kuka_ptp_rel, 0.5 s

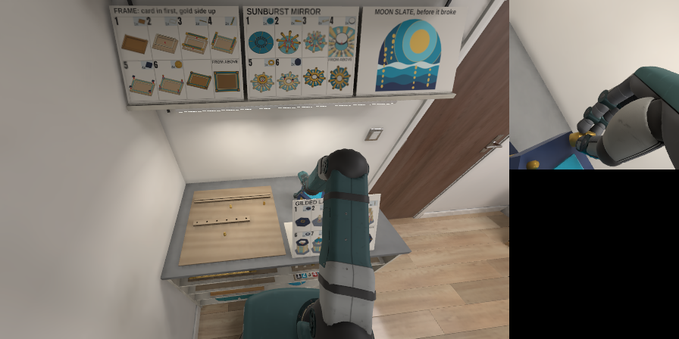R joints 10 50 102 -29 -28, 710 -115 969, 33 -34 -88, 94 22 27, 3, tips 14 38 124, 23 54 124, 7 58 125. Torso joints 748. Base. Camera 23 174 1706, 74 1 -68, 1 -100 0

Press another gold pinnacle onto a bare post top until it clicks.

PTP_REL {A1 0.09, A2 1.57, A3 -0.49, A4 -1.00, A5 -0.05}
GRIP(0.0)
SET_thumb({thumb_x 1.0, thumb_y 4.2, thumb_z -1.7})
SET_index({index_x -0.8, index_y -3.6, index_z -1.7})
SET_middle({middle_x 0.0, middle_y -1.7, middle_z -0.7})
